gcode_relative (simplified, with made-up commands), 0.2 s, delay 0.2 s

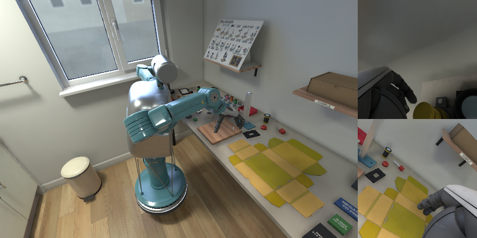R 382 -385 1042, 0 0 -100, 100 0 0, 96, tips 15 -12 123, 21 106 124, 4 106 125. L 249 650 820, 0 0 -100, 76 -65 0, 18, tips 17 -24 106, 17 -69 108, 6 -43 74. Base. Camera 49 -941 1541, 15 81 -57, 97 -25 -9

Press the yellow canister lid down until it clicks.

T2 G91 G1 X0.0 Y0.0 Z-1.0 A0.0 B0.0 C0.0 S12.5
T2 M100 (thumb) 0.0 -1.2 0.1
T2 M100 (index) 0.5 2.3 -0.1
